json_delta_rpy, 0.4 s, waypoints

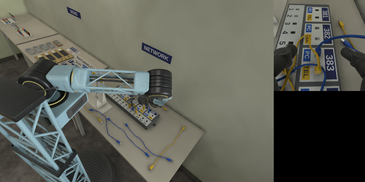R 604 -218 108, 32 79 -52, 93 -38 0, 84, tips 0 -55 176, 30 122 159, 0 53 178, -30 122 159. Base. Camera -250 -558 1050, 68 26 -69, 41 -91 6

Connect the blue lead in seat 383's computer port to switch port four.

{"arm": {"position": {"x": -0.5, "y": -2.5, "z": -0.2}, "grip": 0.56, "thumb": {"thumb_x": 0.0, "thumb_y": -0.5, "thumb_z": 0.0}, "index": {"index_x": 0.0, "index_y": 3.3, "index_z": -3.3}, "middle": {"middle_x": 0.0, "middle_y": 0.4, "middle_z": 0.0}, "ring": {"ring_x": 0.0, "ring_y": 2.6, "ring_z": -2.5}}}
